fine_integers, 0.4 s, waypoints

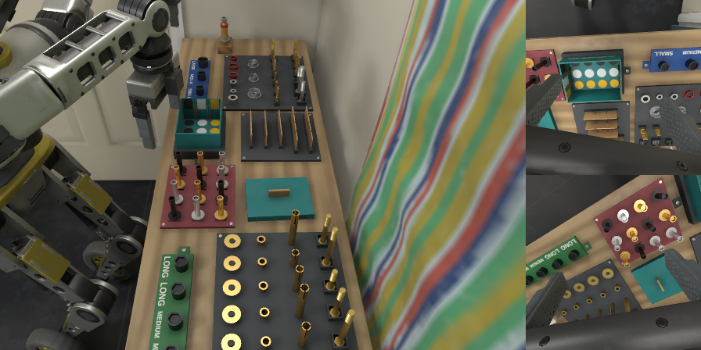R 404 -14 271, 0 0 -100, 0 100 0, 110. L 280 291 277, 0 0 -100, 0 100 0, 110. Base. Camera 714 -569 777, -14 68 -72, 97 24 4
40407,-1351,27113,-15,-31408,-9,11000,28026,29103,27652,0,-31415,3,11000,0,0,0

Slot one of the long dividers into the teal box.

40306,-1314,27152,-7,-31413,-4,11000,27942,29130,27673,0,-31415,4,11000,5510,201,728
